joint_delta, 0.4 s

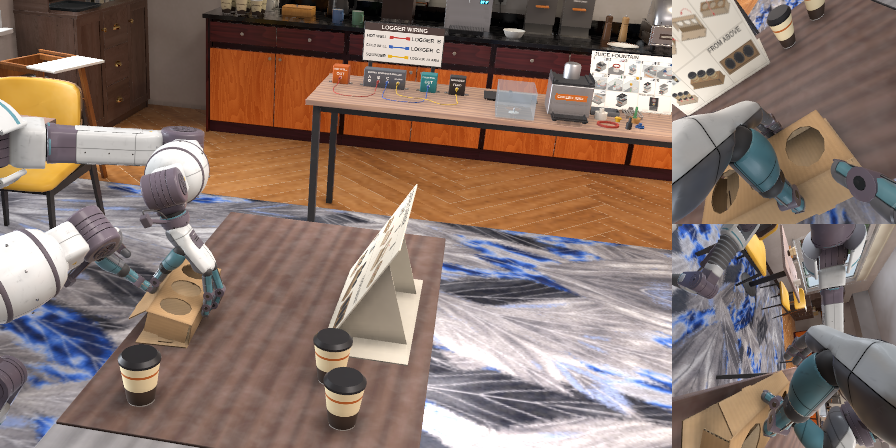R joints 109 51 -69 119 123 -57 -98, 605 3 133, 34 58 -74, -79 60 10, 108, tips 21 -6 154, 30 122 154, 6 123 155. L joints 120 38 -81 112 69 -94 83, 698 51 63, -32 -6 -95, -93 -18 32, 109, tips 21 6 154, 30 -123 155, 6 -123 155. Torso joints 273. Base. Camera 1419 -1410 921, -23 90 -38, 96 27 6

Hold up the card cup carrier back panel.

R495492498487496498492501i500500500m500500500 L499500499500498501501497t501498501i501501500m500500500 B500500500
